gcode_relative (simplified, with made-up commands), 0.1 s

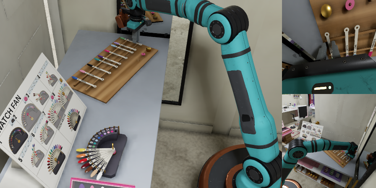R 514 -741 798, 0 0 -100, 60 80 0, 18. Camera 697 738 1729, -11 -74 -66, -99 12 3

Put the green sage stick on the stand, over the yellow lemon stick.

G91 G1 X-0.4 Y-0.2 Z-1.7
